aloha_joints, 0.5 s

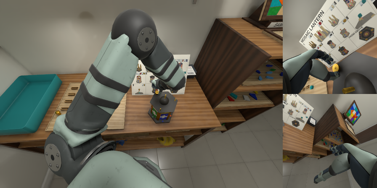R joints 169 53 58 123 79 -21 -25, 404 -254 422, 1 0 -100, 100 0 1, 81, tips 13 -10 103, 18 89 104, 3 90 105, -11 90 102. L joints 136 -5 25 107 49 -10 52, 511 180 180, -2 0 -100, -64 -77 2, 35, tips 13 -15 105, 20 -63 105, 6 -62 105, -8 -34 55. Torso joints 739. Base. Head 33 53. Camera 116 39 684, 51 33 -80, 55 -84 0
[2.375, -0.089, 0.443, 1.875, 0.855, -0.182, 0.915, 0.43, 0.013, -0.015, 0.105, 0.020, -0.063, 0.105, 0.006, -0.062, 0.105, -0.008, -0.034, 0.055, 2.951, 0.923, 1.008, 2.151, 1.379, -0.368, -0.429, 1.00, 0.013, -0.010, 0.103, 0.018, 0.089, 0.104, 0.003, 0.090, 0.105, -0.011, 0.090, 0.102, 0.739, 0.000, 0.000, 0.000, 0.578, 0.920]

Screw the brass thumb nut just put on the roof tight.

[2.107, -0.246, 0.370, 1.291, 1.240, -0.886, 1.303, 0.43, 0.013, -0.015, 0.105, 0.020, -0.063, 0.105, 0.006, -0.062, 0.105, -0.008, -0.034, 0.055, 2.952, 0.922, 1.009, 2.152, 1.379, -0.370, -0.428, 1.00, 0.013, -0.010, 0.103, 0.018, 0.089, 0.104, 0.003, 0.090, 0.105, -0.011, 0.090, 0.102, 0.739, 0.000, 0.000, -0.001, 0.577, 0.919]
